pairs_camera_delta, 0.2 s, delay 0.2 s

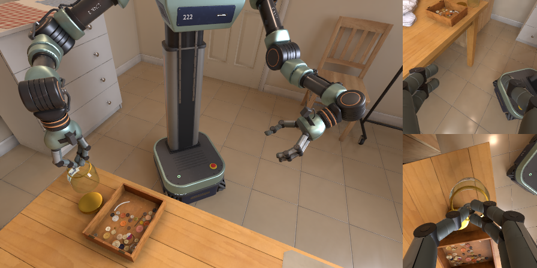R -368 82 654, -7 73 68, 53 -55 65, 0, tips 0 -10 145, 12 9 147, -12 6 146. L 236 31 707, -83 48 28, -14 -67 73, 92, tips 0 55 145, 12 -54 146, -12 -54 146. Camera 639, 6 -73 -68

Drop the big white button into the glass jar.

R: position x=+1 y=-4 z=-4 rotation rx=-0.2 ry=-0.3 rz=-0.4 grip=+27 thumb thumb_x=+0 thumb_y=-13 thumb_z=+0 index index_x=+0 index_y=+13 index_z=+0 middle middle_x=+0 middle_y=+15 middle_z=+0 | L: position x=+0 y=+0 z=+0 rotation rx=+0.0 ry=+0.0 rz=+0.0 grip=+1 thumb thumb_x=+0 thumb_y=+1 thumb_z=+0 index index_x=+0 index_y=-1 index_z=+0 middle middle_x=+0 middle_y=-1 middle_z=+0
